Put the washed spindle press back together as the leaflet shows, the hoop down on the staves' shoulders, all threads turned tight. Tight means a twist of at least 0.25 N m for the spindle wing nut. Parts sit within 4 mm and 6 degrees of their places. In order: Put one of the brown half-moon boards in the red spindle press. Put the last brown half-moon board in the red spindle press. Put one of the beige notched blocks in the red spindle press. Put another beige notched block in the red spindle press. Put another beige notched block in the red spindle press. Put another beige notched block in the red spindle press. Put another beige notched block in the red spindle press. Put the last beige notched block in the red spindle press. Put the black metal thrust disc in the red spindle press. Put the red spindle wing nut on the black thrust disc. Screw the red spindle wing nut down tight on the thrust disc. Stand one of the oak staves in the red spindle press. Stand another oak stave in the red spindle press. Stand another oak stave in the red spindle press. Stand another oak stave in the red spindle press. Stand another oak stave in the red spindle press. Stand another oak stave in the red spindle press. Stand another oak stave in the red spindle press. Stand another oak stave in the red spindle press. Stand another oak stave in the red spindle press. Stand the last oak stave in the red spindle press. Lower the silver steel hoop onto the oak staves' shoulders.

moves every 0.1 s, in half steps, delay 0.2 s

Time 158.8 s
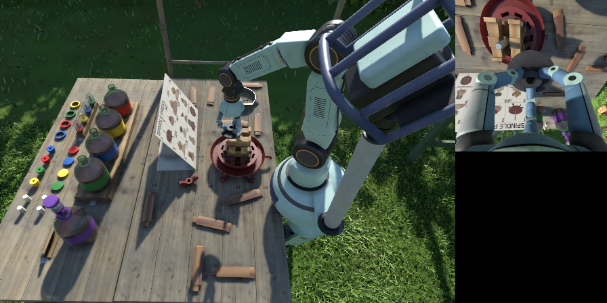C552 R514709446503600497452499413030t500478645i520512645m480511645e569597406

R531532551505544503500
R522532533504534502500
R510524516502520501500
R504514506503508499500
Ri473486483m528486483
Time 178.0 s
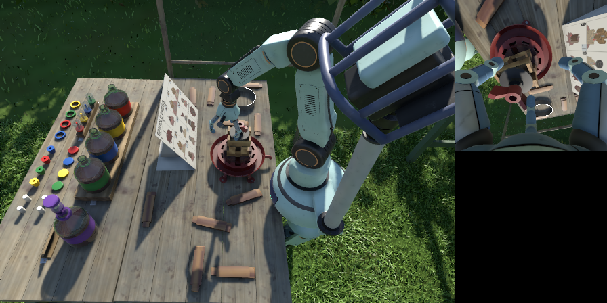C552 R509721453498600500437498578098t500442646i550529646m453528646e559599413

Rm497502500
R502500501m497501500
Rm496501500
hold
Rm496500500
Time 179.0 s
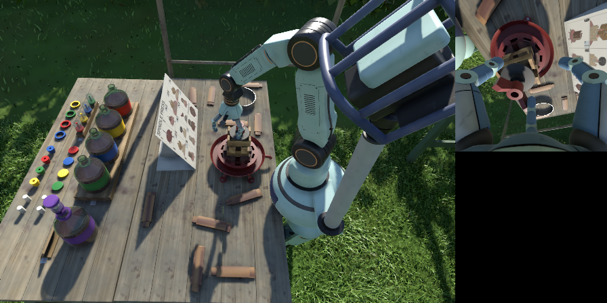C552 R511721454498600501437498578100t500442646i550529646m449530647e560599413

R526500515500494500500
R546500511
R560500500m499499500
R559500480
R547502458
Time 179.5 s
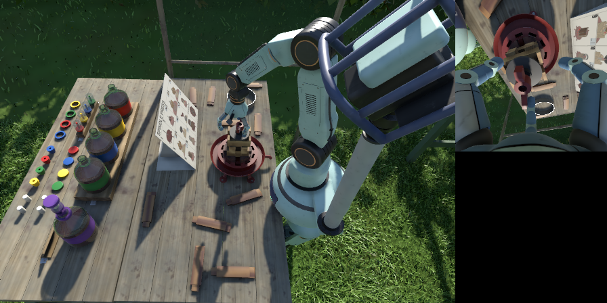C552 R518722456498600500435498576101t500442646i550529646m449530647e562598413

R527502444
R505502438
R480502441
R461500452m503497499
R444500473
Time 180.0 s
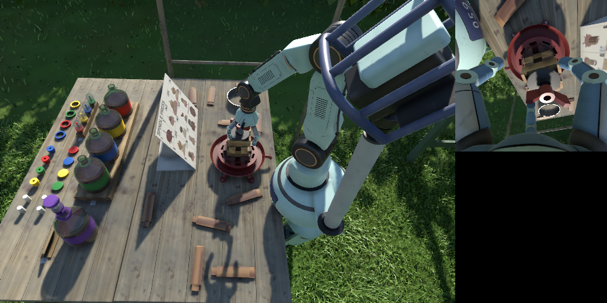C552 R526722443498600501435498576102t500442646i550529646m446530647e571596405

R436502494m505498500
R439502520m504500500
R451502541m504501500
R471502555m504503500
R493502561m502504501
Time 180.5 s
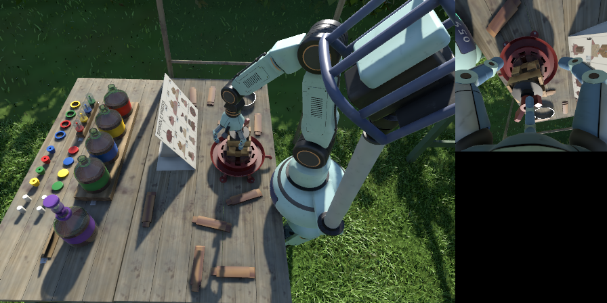C552 R511722441498600501435499576099t500442646i550529646m449526646e564597408

R518502560
R538504550m499504501
R555504529
R563502508m497502500
R560500482
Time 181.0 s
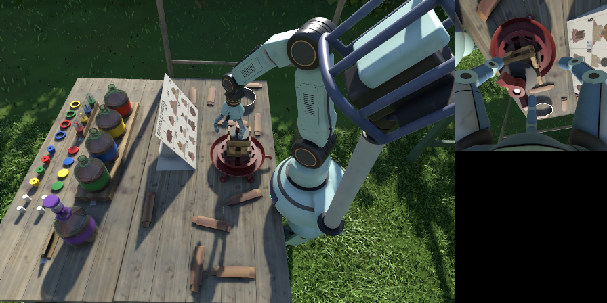C552 R514723456498600500435498576099t500442646i550529646m453530647e560599414

R550500460m496499499
R532500444
R510502438m498497500
R484502441m500496500
R462502450m501496500
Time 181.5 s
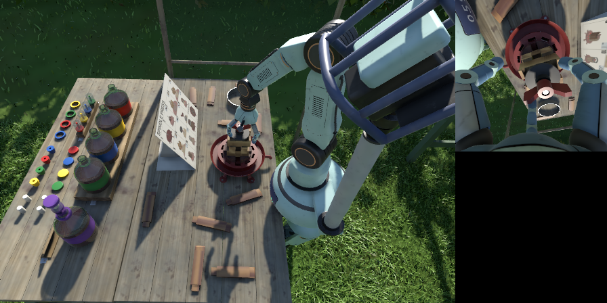C552 R526723447498600501435498576102t500442646i550529646m448532646e569597407

R446502469m503496500
R437502492
R439502515m505499500
R449502537m505500501
R468502553
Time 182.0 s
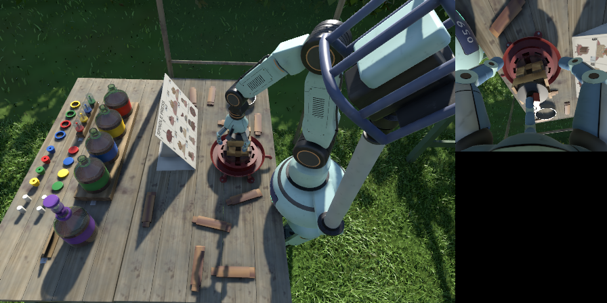C552 R514724439498600501435498576101t500442646i550529646m447527646e566597407

R485502559m503503501
R501500549m501504500
R510502534m500505500
R514502518m499504500
R514500509m498503500
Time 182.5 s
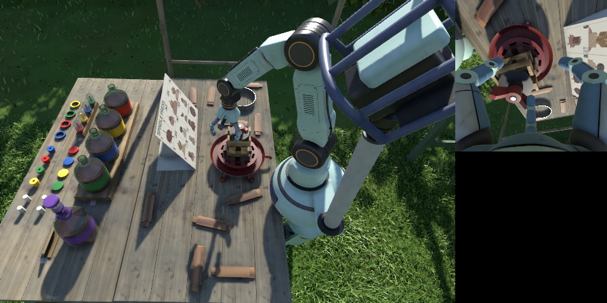C552 R509724452498600500435499576098t500442646i550529646m453528647e558599414

R509500504m496502499
Rm494501499
Rm493501499
Rm491501499
R504502502m490501499
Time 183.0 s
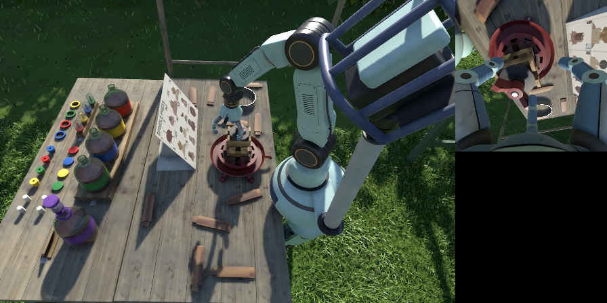C552 R511724454498600501435498576097t500442646i550529646m456530647e558599414

R511502505m490501499
R520502510m490501499
R521502512m489501499
R518502509498502499500m486501499
Rm482502499
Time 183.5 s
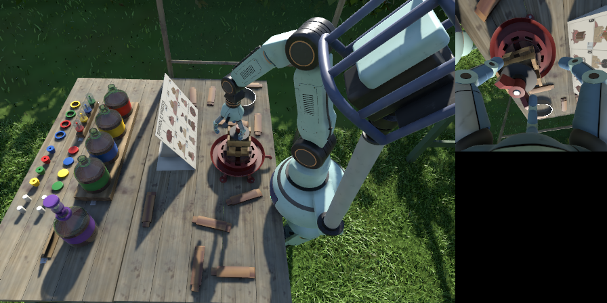C552 R512724454498600501434498575097t500442646i550529646m456530647e559599414

R511504505m478500499
Rm476499498
Rm474499498
R507502503t500509500i493496500m493492500
R504500502t500514500i489494500m498492500
R497494496i489494500m500492500
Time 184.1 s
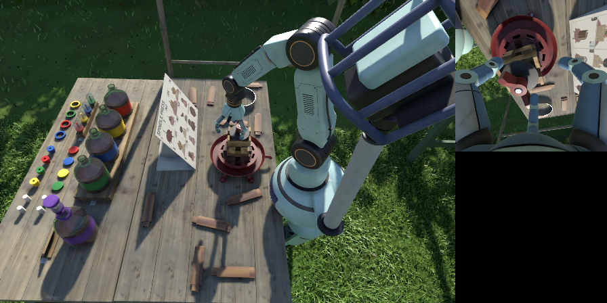C552 R514724455499600501434498575095t500442646i550529646m460531647e559599414

R490484488499506502500t500504500i496497500m501493500
R486470478502510501500m499496500
R486462460508518497500t500505500i495497500m506496499
R488464443511530496500t500511498i487493498m512492497
R494478421514544498500t500503499i495498499m505497499
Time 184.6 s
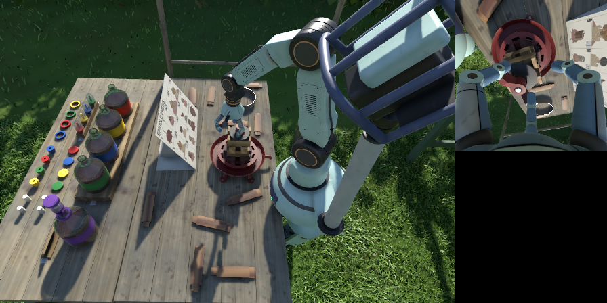C552 R512720453498600502436498577075t500454647i540523646m461523647e562598412

R501498411513556500500t500497501i502501501m496502501
R501526416510558503500
R496554434505556504500t500498501
R487576463499548506500
R478592485494542508500
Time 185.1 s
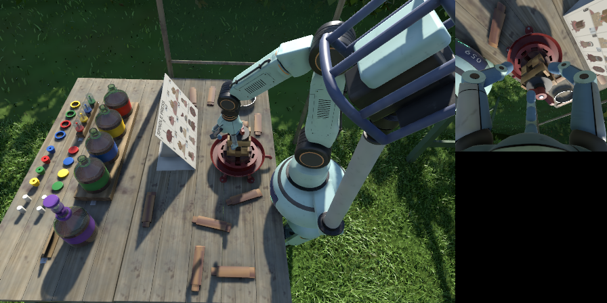C552 R510718433503599513473488596067t500457647i536521647m464521647e569596405

R472602502491536509500
R470606512491534509500
R472594517492528507500
R475578515493522505500
R482556509496516505500
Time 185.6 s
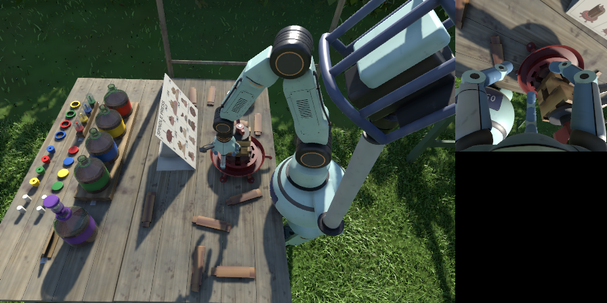C552 R504743429501600508512492599070t500457647i537521647m463522647e543604411

R490536506496510503500
R496516503
hold
R500500500
hold
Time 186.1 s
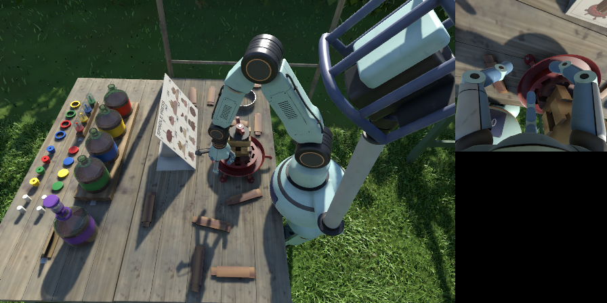C552 R500757431499600504525497597070t500457647i537521647m463522647e530613417

B499500500
B494502500
B485506499
B474510499
B464513499
B456516499
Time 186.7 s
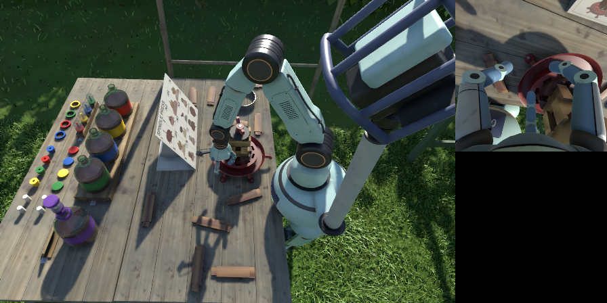C552 R502757430499600503525497597070t500457647i537521647m463522647e532613416

B450519498
B445521498
B440522498
B438523498
B438523498
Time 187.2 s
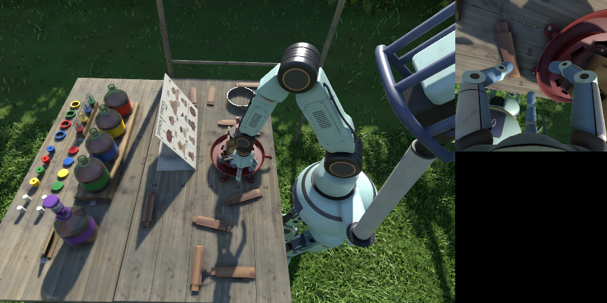C552 R527757421499600504526497597070t500457647i537521647m463522647e557613407

B440522498
B443521498
B448520498
B453518498
B461515498
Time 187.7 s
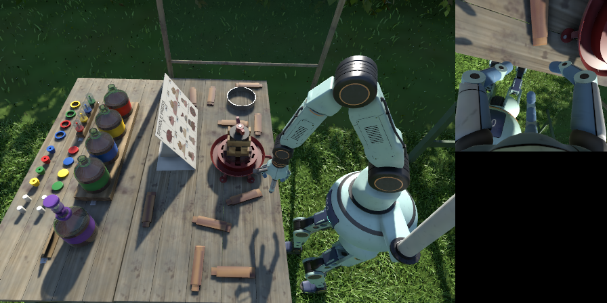C552 R560756408499600504527497596070t500457647i537521647m463522647e590613394

B471511499
B480507499
B490503500
hold
hold
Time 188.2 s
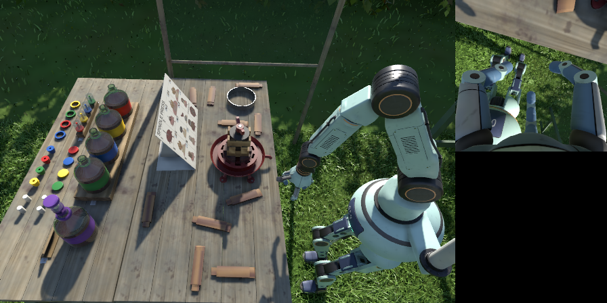C552 R580756400499600504527497596070t500457647i537521647m463522647e609613386

hold
hold
hold
hold
hold
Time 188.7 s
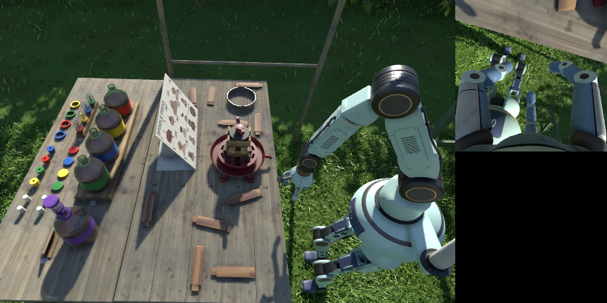C552 R580757400499600504527497596070t500457647i537521647m463522647e610613386

R492508503498500499500
R481516506
R463526513497500496500
R447538519495500496500
R434548526497500496500
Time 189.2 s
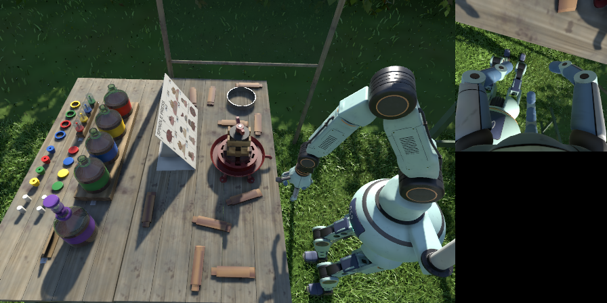C552 R578758401499600503527497596070t500457647i537521647m463522647e608615387

R428554530
R425556530
R425554530503500504500
R435548529504500506500
R444542524504500506500
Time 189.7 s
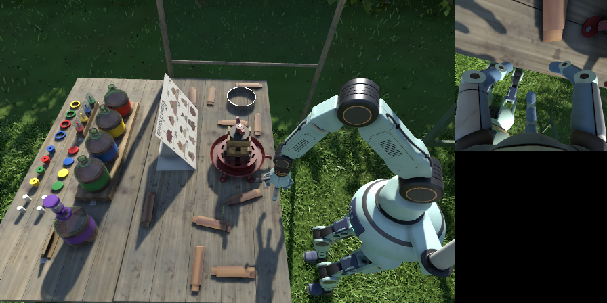C552 R563770407503600501527499596070t500457647i537521647m463522647e593630393

R460530518
R474518512503500504500
R488508506
hold
hold
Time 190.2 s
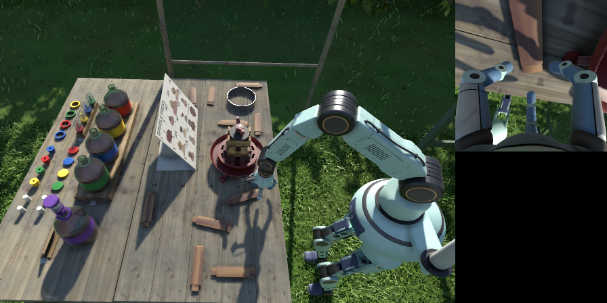C552 R547781414500600503527497596070t500457647i537521647m463522647e585642396

hold
hold
Rt500510500m491505501
hold
Rt500508500m491505500
Rm491505500
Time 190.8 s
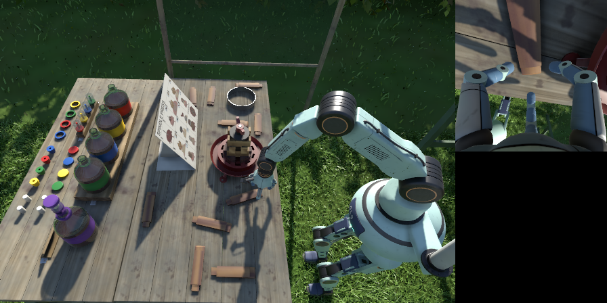C552 R547781414499600504527497596069t500462647i537521647m458524648e585642396

Rm491506499
Rm491506499
Rm491505499
Rm490505498
Rm490505498
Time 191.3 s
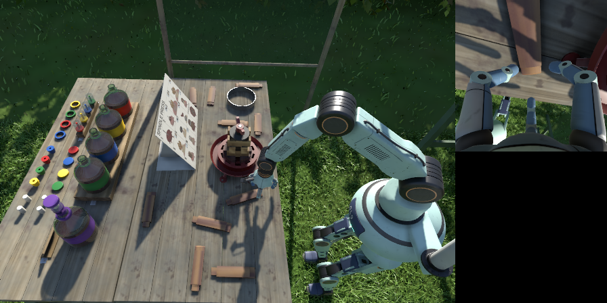C552 R547781414499600504527497596076t500467647i537521647m445532647e585642396

Rm491505497
Rm491505497
Rm491505497
R498500499m491505496
R497504496m491505496
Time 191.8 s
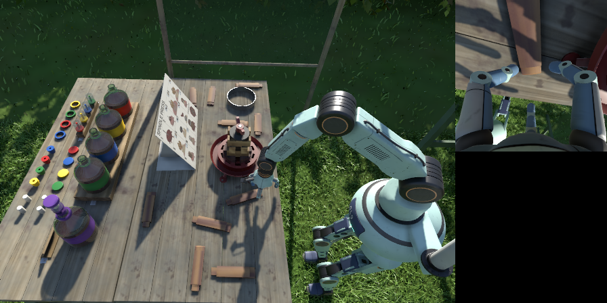C552 R547781414499600504527497596087t500467647i537521647m431540644e585642396

R498510495m491505495
R498518495m491505495
R497522496m492505495
R498520499m494504496
R500514500m495503497
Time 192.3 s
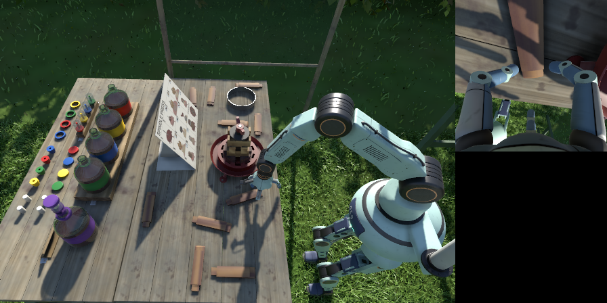C552 R546784413499600504527497596098t500468647i537521647m417548637e584644395

R500508500m496502498
Rm497502498
Rt500501499m496502497
Rt500502499
Rt500503498m497502498
Rt500504498m497502498
Rt500501500m497502498
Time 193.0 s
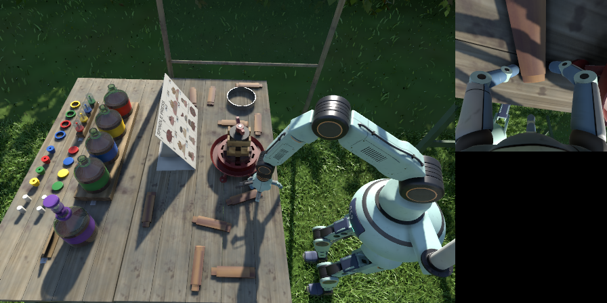C552 R546787413499600503527497596104t500469646i537521647m408553631e583647396

Rt500498501m497502497
Ri493496500m497502498
Rt500498501i494497501
Ri494497501
Ri494497500
Rt500501499i493496499
Rt500503499i492495499
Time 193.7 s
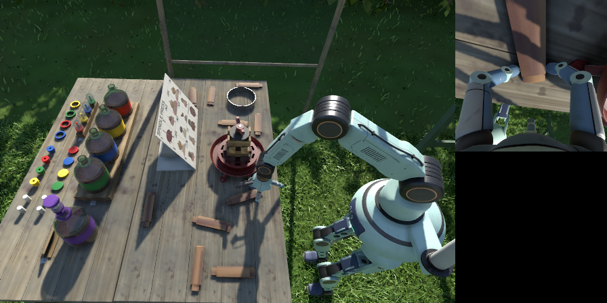C552 R546787413499600504527497596104t500469646i531518648m402557627e583647396

Rt500504498i493496499
Rt500504498i493495498
Rt500504498i492494498
Rt500504499i492493497
Rt500504500i493492497
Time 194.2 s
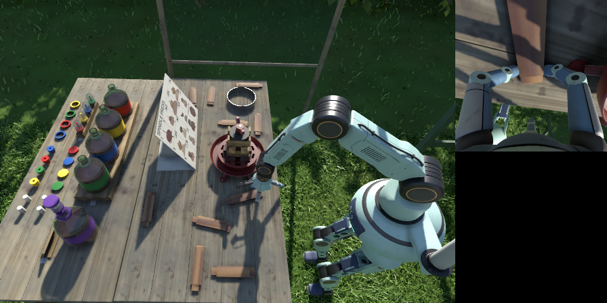C552 R546787413499600504527497596099t500470645i525516648m402557627e583647396

Rt500504501i494490497
Ri494489497
hold
hold
R500500500t500499500i497497499
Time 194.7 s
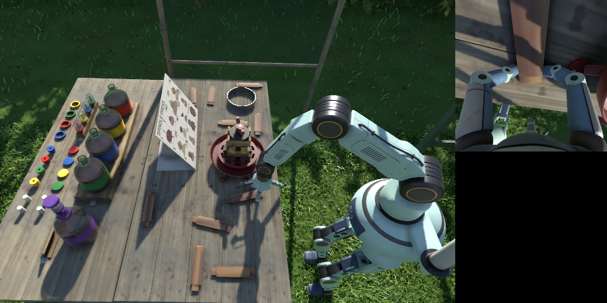C552 R546787413499600504527497596099t500469647i524515647m402557627e583647396

R500494500500498504500t500499499i495496498
R501484498498498508500t500501498i493494497
R501466498496500513500i493493497
R502454501495500520500t500506498i493492497
R504454502494500522500t500509497i495492497
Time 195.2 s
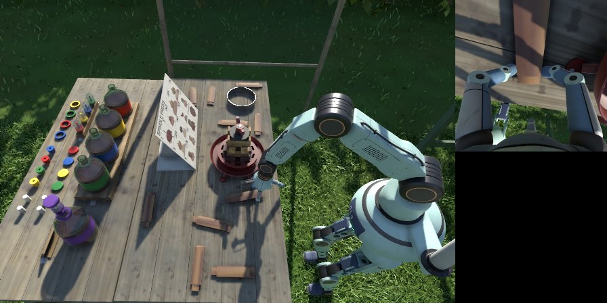C552 R546784412495600502527499596099t500466646i521513647m402557627e584645396

R504460502495500520500
R502462501495498520500
R502456501496498518500
R501446503497500512500
R498442499498500504500
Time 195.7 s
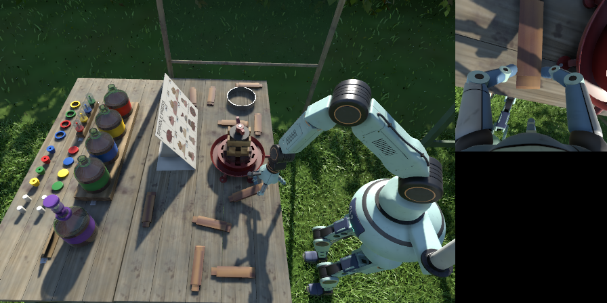C552 R547772413476597498525509596098t500466646i521513646m402557627e592633397

R497454496501500494500
R495466497503500486500
R496472500504500482500
R499472502504500482500
R497466501507500477500
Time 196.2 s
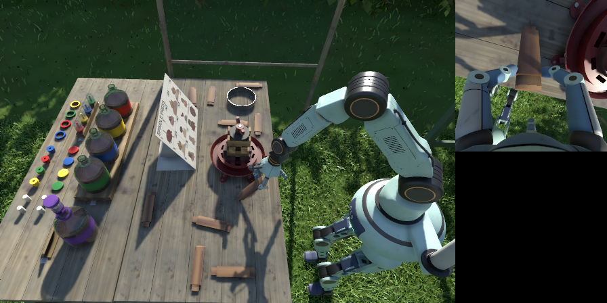C552 R546760412479598498526508596098t500467645i521513646m402557627e599624394

R496458500508502470500
R497462501508502475500
R499472502505502485500
R500486500
R500496500501500498500
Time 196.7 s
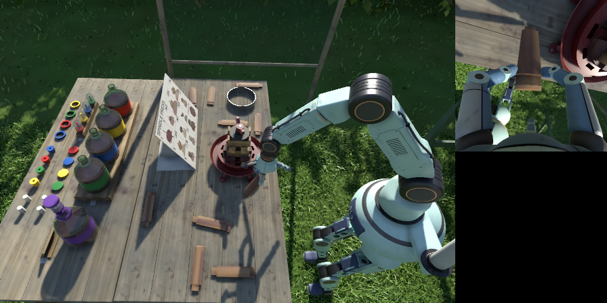C552 R546750413500600504527496596098t500467645i521513646m402557627e599623390

hold
hold
hold
R494494504499490497500
R487486509501480494500
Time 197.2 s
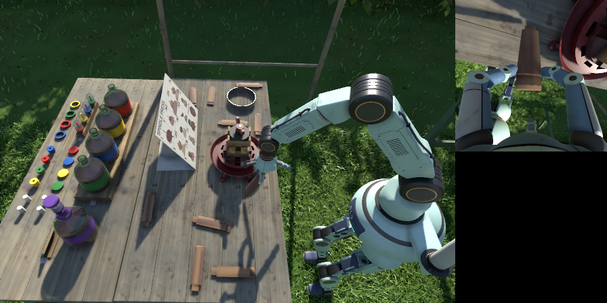C552 R546749413502600505527495596098t500467645i521513646m402557627e599622389

R476474517502466487500
R469464523503450484500
R459456529508436479500
R453450533511428477500
R452448539516426477500
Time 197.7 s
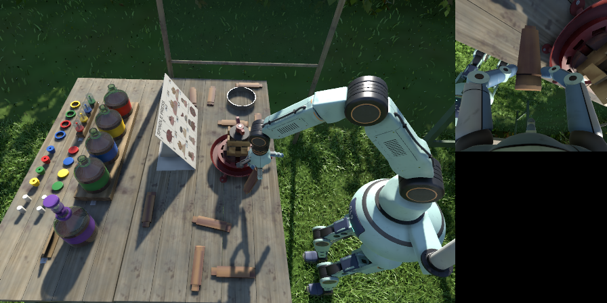C552 R541742417510599509494492599098t500467645i521513646m402557627e597624390

R450448543520426481500
R452458544525426485500
R454468544529428490500
R459484544529438494500
R466500543525450499500
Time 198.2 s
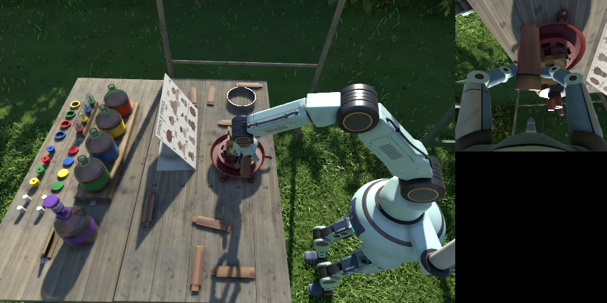C552 R529730428515593534435484574098t500467645i521513647m402557627e592629387

R477514538517466502500
R490520531511480501500
R496518522506490501500
R500514513
R501506507
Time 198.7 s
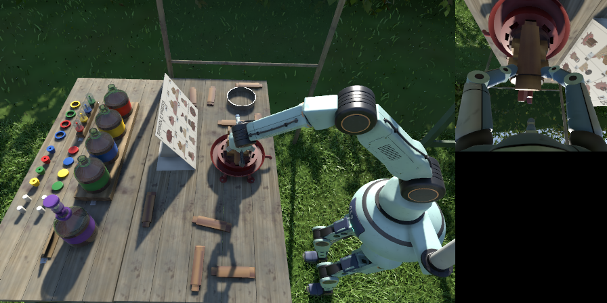C552 R520730440499584555410475537098t500467645i521513647m402557627e591630387

R501502503
hold
hold
hold
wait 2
R502500496
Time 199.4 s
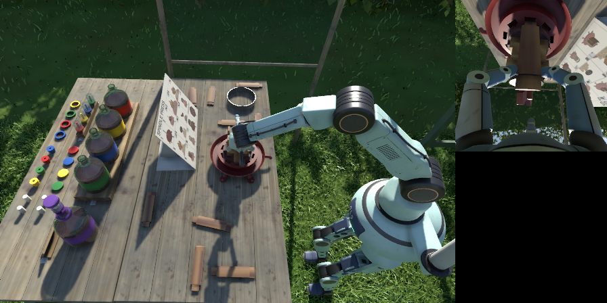C552 R520732441498583555410474536098t500467645i521513647m402557627e591631388

R501500494499500502500
R502500492
R501500494
R500500496
hold
hold
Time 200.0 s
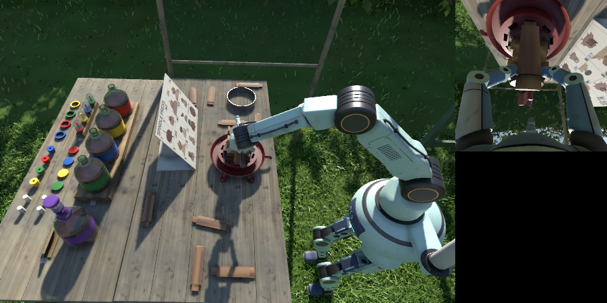C552 R521732440497584555411473536098t500467645i521513647m402557627e591630387

hold
hold
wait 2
R501500503
R501502503
R501504503
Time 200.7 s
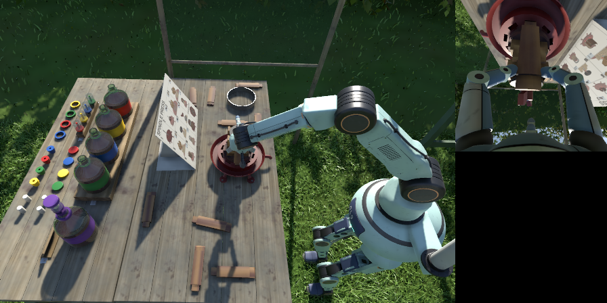C552 R521732440497584555411473536098t500467645i521513647m402557627e591630387

R502506501
R500506500
R500508500
R500510504
R500512509
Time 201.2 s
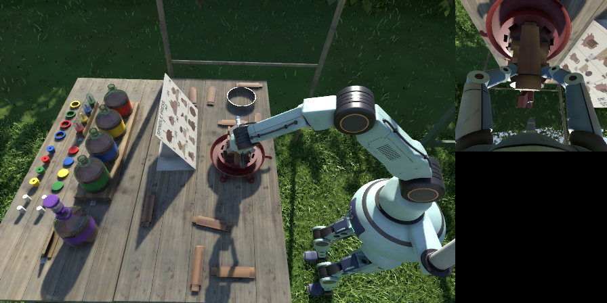C552 R521733440497584555411473536098t500467645i521513647m402557627e591631387

R502514510
R502516510
R500516504
R499512502
R500506500
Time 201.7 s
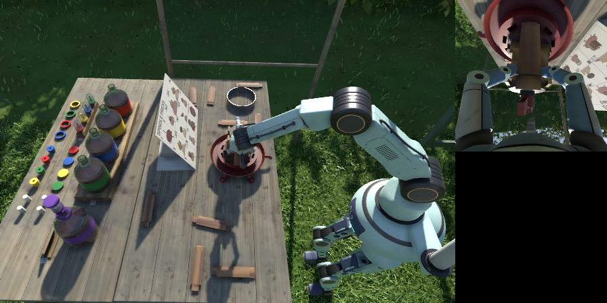C552 R521737442497584555411474536098t500467645i521513647m402557627e590633389

hold
hold
Rt500502502i505503500
Rt500504502
Rt500505502i505502499
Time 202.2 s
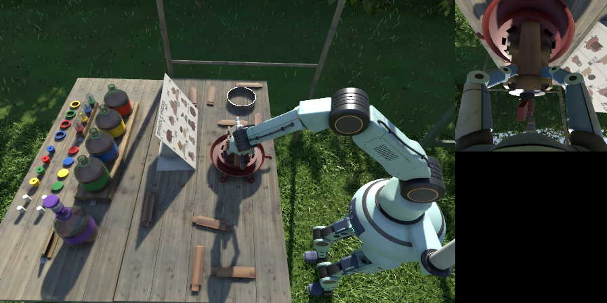C552 R521738443497584555411473536098t500467645i521514647m402557627e589634389

Rt500506500i505502499
Rt500505499i506501500
Rt500501498i508502500
Rt500494499i508503501
Rt500494499i506504501
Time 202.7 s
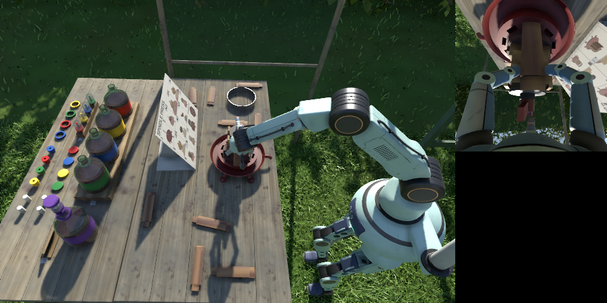C552 R521738442497584555411473536101t500472647i530518646m402557627e589634389

Rt500495499i502503501
Rt500499500i500501500
Rt500502501
Rt500503501
Rt500503500
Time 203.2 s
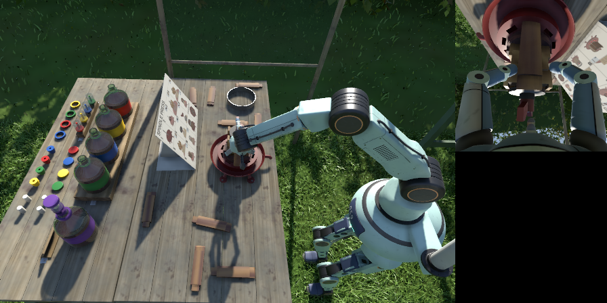C552 R521738442497584555411473536110t500466646i536522647m402557627e589634389

R499496493t500502499
R498490486
R497482474502502501500
R496476462503506504500
R494478444503516508500
